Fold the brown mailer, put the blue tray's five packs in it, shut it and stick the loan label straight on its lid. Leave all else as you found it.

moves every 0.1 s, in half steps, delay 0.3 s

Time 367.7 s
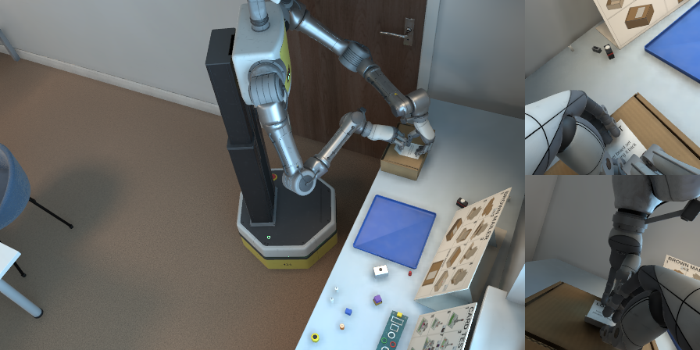C553 R576929596550587505578457455014t516536634i525565636m507566635r489567631e473899537 L590929588463592513428462558030t515472634i525425635m507427636r488425631e538867667

Rt500502499
Rt501504499
Rt501504499
R496502501t501503499
R491502504t501503499
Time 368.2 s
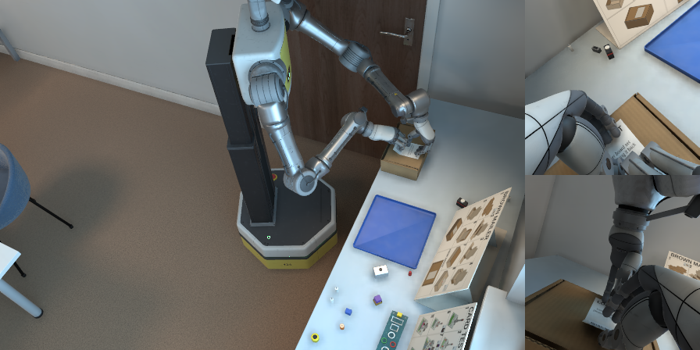C553 R577929596548587505579459455018t515531635i525565636m507566636r489567631e474898537 L590929588463592513428462558029t515472634i525426635m506426635r488425631e538867667

R488502505
R486498506t500501500
R500496500 L498498501500500500500
R504496499500500500500 Lm501484505
Rt500499500
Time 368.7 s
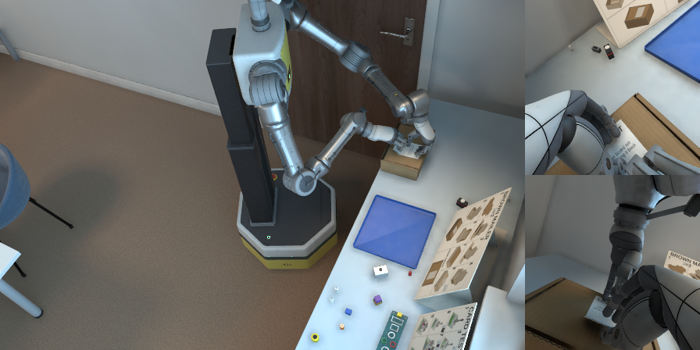C553 R575930597548588505579459455012t516537634i525565636m507566636r489567631e472899537 L590929588462592513428462558029t515472634i525426635m506427635r488426631e538867667

hold
Rt500499500 Lm500489503
hold
R498498501 Lm500490502
R493498504
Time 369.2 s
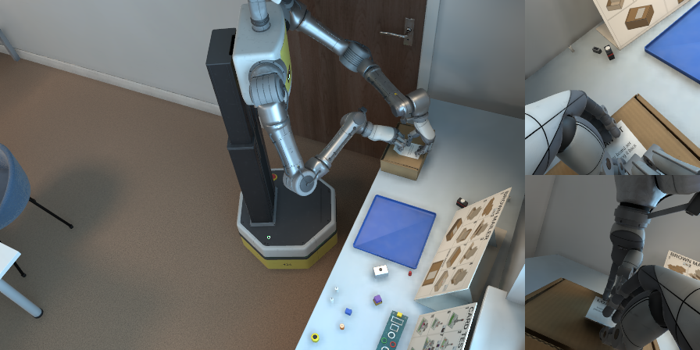C553 R576929596548588505579459455014t516536634i525565636m507566636r489567631e473898537 L590929588463592514428462558031t515472634i525426635m507424637r488426631e538867667

R490498505 Lm500491502
R488498507
R488498507 Lm500492502
R490500507
Lm501493502
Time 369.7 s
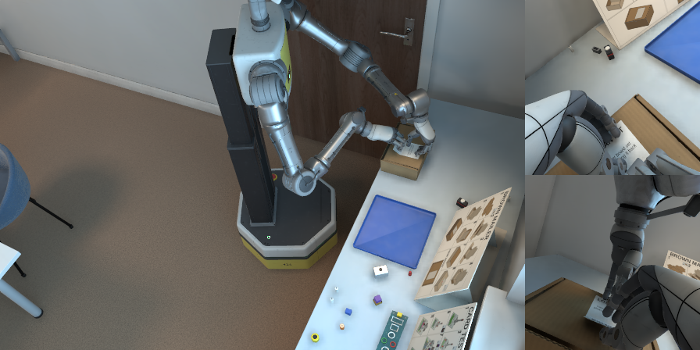C553 R575929597548588505579459455014t516535634i525565636m507566636r489567631e472899537 L590929588463592514428462558031t515472634i525426635m506424636r488426631e538867667

R498500501
Lm501494502
Lm500494502
Lm500495502
R498498501
